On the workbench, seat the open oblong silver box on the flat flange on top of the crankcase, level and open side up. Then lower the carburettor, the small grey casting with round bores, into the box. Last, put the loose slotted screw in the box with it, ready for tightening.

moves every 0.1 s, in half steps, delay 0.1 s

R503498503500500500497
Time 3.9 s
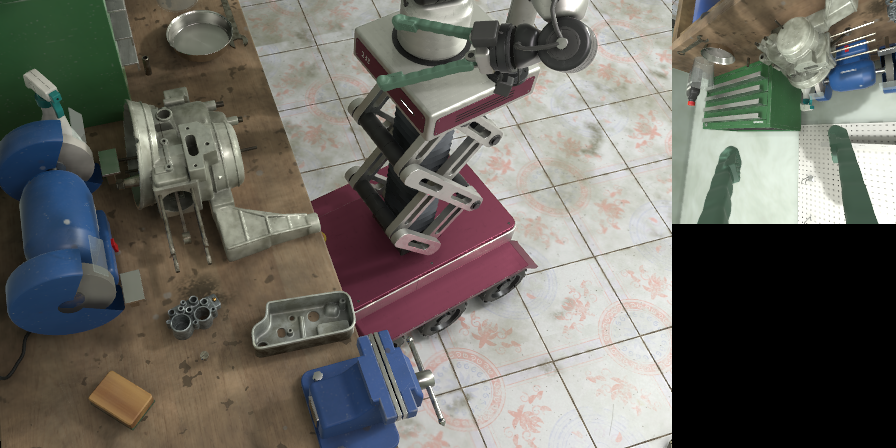C556 R526704471411536529479523405096e572639527

R498506493500498497500
R491518480498496493492
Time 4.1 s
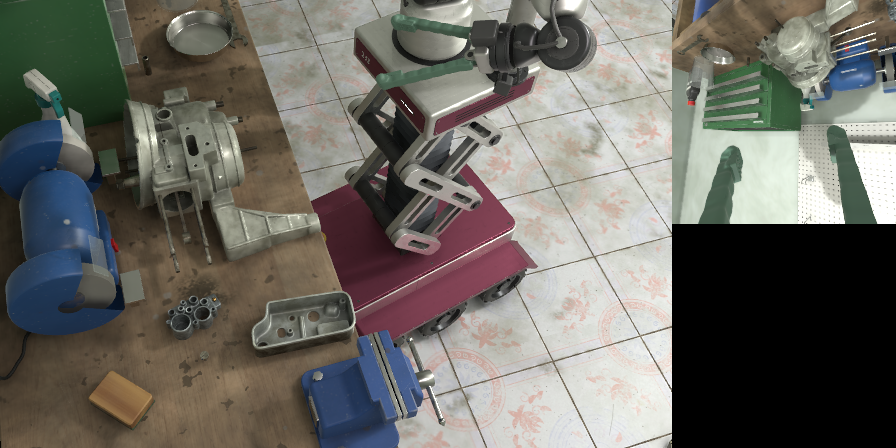C556 R526704471411536528479523405093e572639527

R481536461495494488500
R471552444493492484492
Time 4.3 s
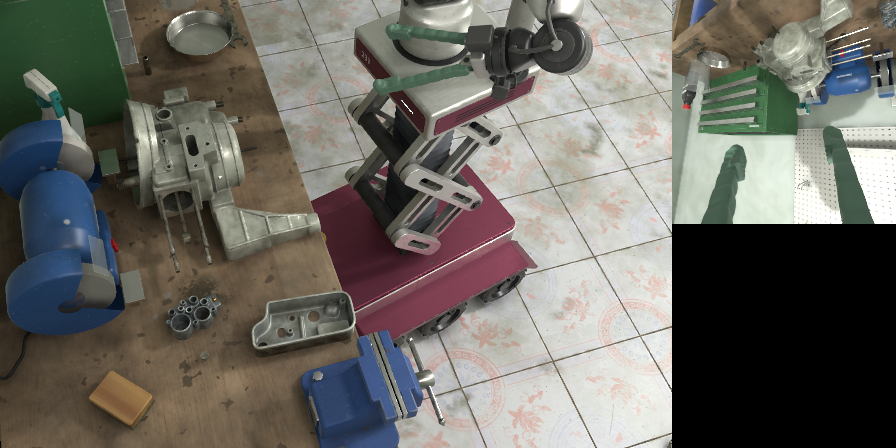C556 R525707468412539526481522404085e572639526

R464564437493490481500
R462570432491488480492
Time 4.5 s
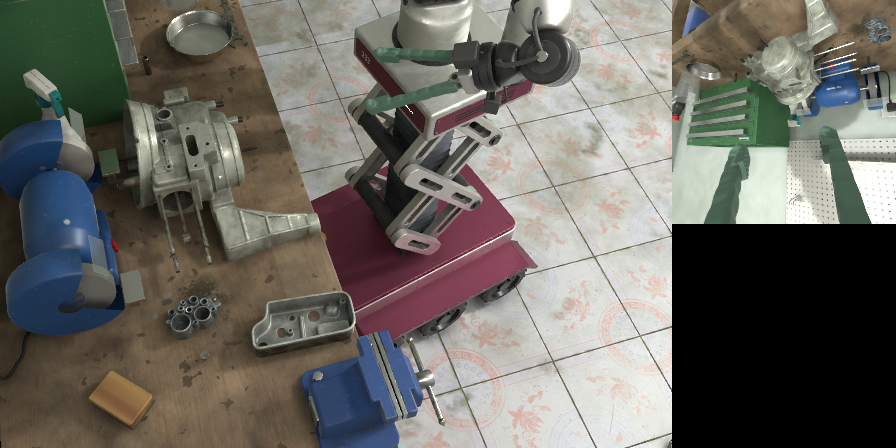C556 R521714461414546523485521403077e571640523

R462576432491486477500
R464578434489486475492
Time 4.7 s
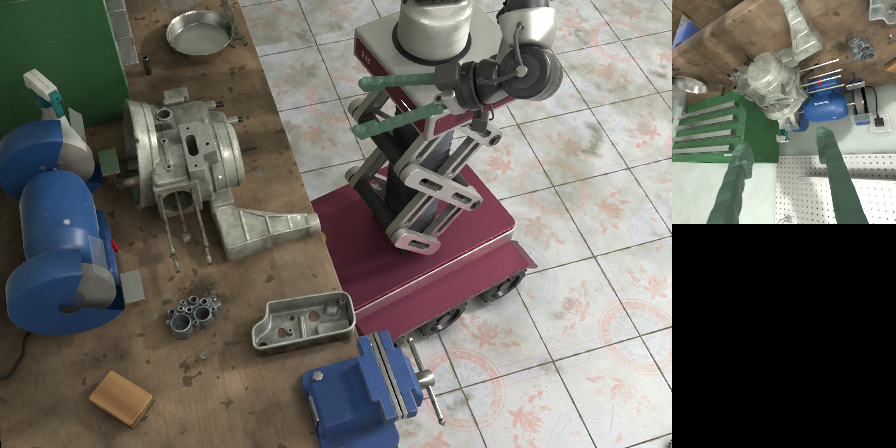C556 R516722454417553518491519402069e569642518

R466582435489486475500
R467584439489486478492
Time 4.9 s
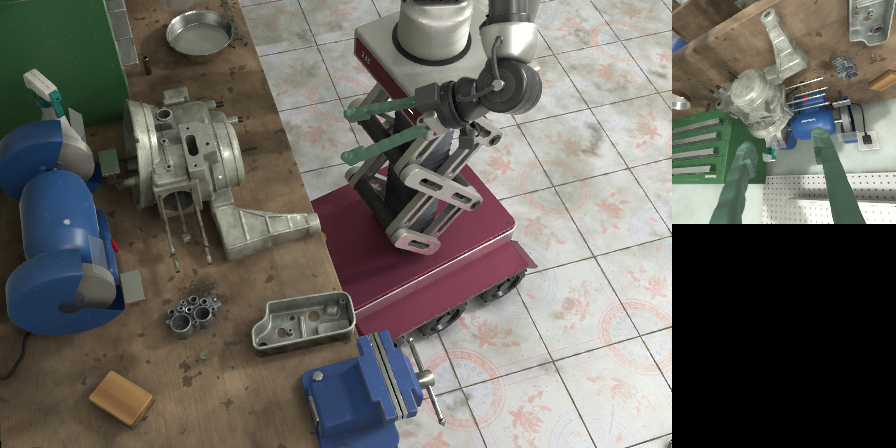C556 R512730446421561512497516401061e567644514

R469586440488486477500
R472586443489486475492
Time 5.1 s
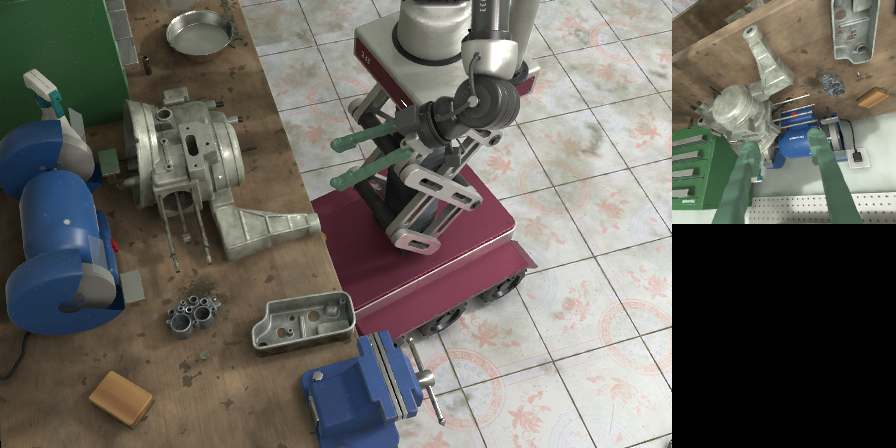C556 R508740439426567506502512401053e564646510

R474588447491486477500
R474592447491486477492
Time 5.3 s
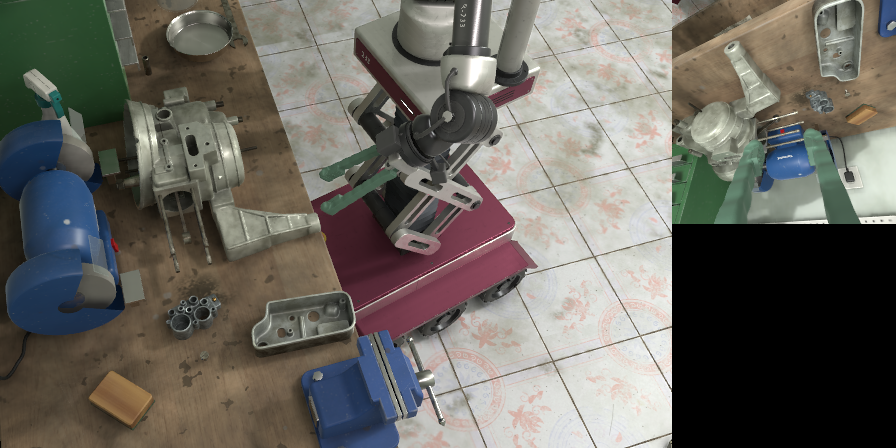C556 R504749433432573501508508401045e560649506

R476594451489488475500
R477594455488488477500
